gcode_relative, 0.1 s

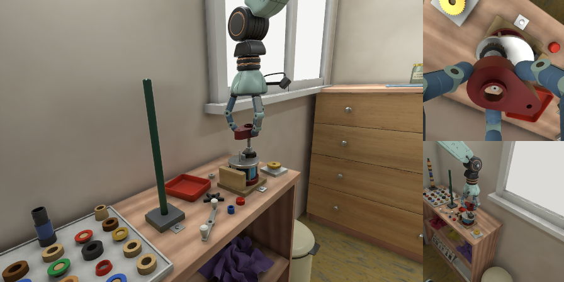R 420 -232 156, 0 0 -100, 38 93 0, 47, tips 0 -31 146, 28 16 146, -28 16 146. Base. Camera 302 323 289, 37 -89 -28, -93 -37 -5

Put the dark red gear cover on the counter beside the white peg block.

G91 G1 X-0.1 Y0.0 Z2.2 A0.0 B0.0 C0.0 S32.5
